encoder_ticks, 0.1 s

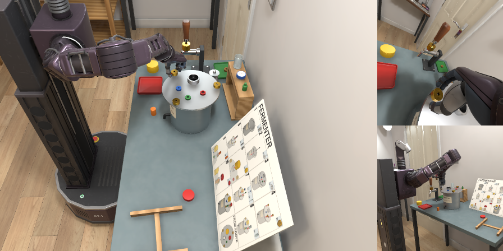R joints 127 37 -129 129 -106 33 -129, 419 -28 944, -1 -1 -100, 66 75 -1, 34, tips 13 16 104, 20 62 105, 6 63 105, -8 34 55, -18 33 49. Torso joints 585. Base. Camera 454 -961 1722, 2 65 -76, 100 -1 1
3496,2465,582,3511,847,2422,582,34,13,16,104,20,62,105,6,63,105,-8,34,55,-18,33,49,585,0,0,2048

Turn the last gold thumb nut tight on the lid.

3462,2493,602,3452,1089,2378,177,34,12,16,104,20,63,105,6,63,105,-8,34,56,-18,33,50,586,0,0,2048
